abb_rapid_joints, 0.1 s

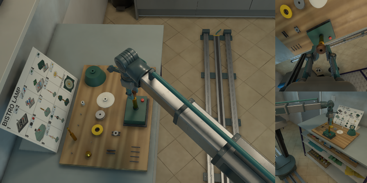R joints -49 94 152 152 0 -94 -19, 552 574 206, 0 0 -100, 93 -37 0, 27. Torso joints 707. Base. Camera -57 397 1218, 52 13 -85, 12 -99 -8
MoveAbsJ [-48.8,94.2,151.6,152.3,0.2,-94.1,-19.5], vmax, fine, tool0;
g_MoveTo 26.8;
Set_torso [707.1];
Set_base [0.0,0.0,0.0];

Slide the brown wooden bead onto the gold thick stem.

MoveAbsJ [-48.7,94.0,151.4,152.1,0.1,-93.8,-19.6], vmax, fine, tool0;
g_MoveTo 17.0;
Set_base [-0.1,0.0,0.0];
